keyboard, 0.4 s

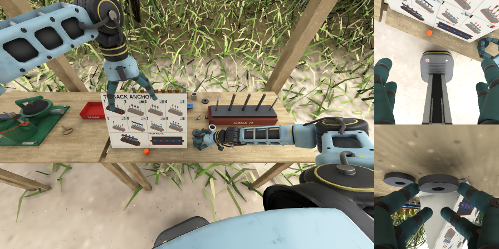R 54 627 415, -65 66 38, -50 0 -87, 47, tips 18 -29 131, 19 34 131, -19 13 128, -19 -14 128. L -176 287 349, 0 100 0, 93 0 36, 112, tips 19 66 131, 19 -66 131, -19 -66 131, -19 66 131. Base. Camera 676, 0 77 64, 100 0 0

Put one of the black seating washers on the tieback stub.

R> d34 r40 w18 e7 x15 thumb 0 4 -1 index 0 -7 -4 middle 0 -5 -2 ring 0 6 -2
